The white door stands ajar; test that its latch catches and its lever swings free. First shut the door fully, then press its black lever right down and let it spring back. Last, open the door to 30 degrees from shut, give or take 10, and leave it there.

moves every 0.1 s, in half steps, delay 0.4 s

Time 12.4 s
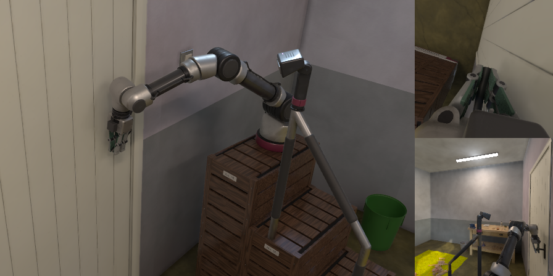C528 R439730645491599514419485556015

R561484426478516517500
R567476412473518521500
R569474407475520520500
R568474403477520520500
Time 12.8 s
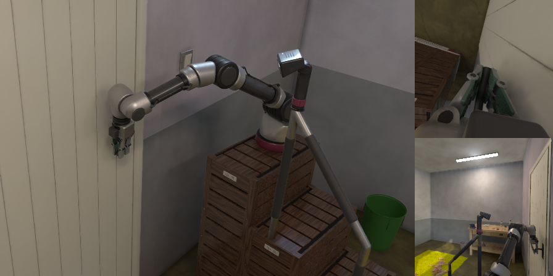C528 R444732643496598521420484558015

R564472404479518521500
R562472405483518520500
R560474404485518517500
R558476404485518517500
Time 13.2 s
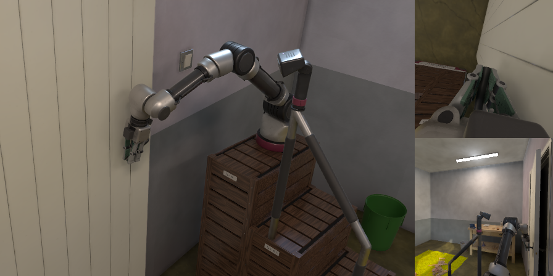C528 R457728625482598504431485571015

R552478406486518517500
R544480415490514514500
R536482428491512511500
R524486450492508509500
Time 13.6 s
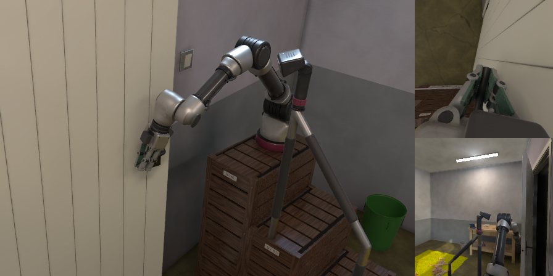C528 R468723607468595495443485581015

R515492468494504506500
R508494485497502503500
hold
hold
